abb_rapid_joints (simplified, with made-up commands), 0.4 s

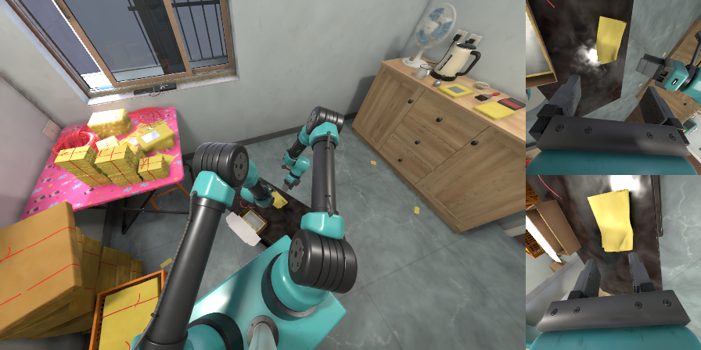R joints 42 63 91 8 34 -55, 424 -509 545, -6 48 -87, 10 -87 -49, 47. L joints -50 83 101 -17 -16 73, 410 -338 633, 7 -53 -84, 11 -84 54, 94. Camera 30 -42 1492, 48 -34 -81, -58 -82 0
T_ROB_R: MoveAbsJ [42.1,63.2,91.5,8.0,33.9,-55.2], v10, fine, tool0;
T_ROB_R: g_MoveTo 46.7;
T_ROB_L: MoveAbsJ [-50.1,83.0,100.7,-17.0,-16.4,73.4], v10, fine, tool0;
T_ROB_L: g_MoveTo 93.5;

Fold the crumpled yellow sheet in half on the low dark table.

T_ROB_R: MoveAbsJ [41.8,58.4,94.5,7.1,35.1,-54.1], v150, fine, tool0;
T_ROB_R: g_MoveTo 73.4;
T_ROB_L: MoveAbsJ [-46.6,73.9,112.8,-10.4,-15.9,63.3], v300, fine, tool0;
T_ROB_L: g_MoveTo 94.0;
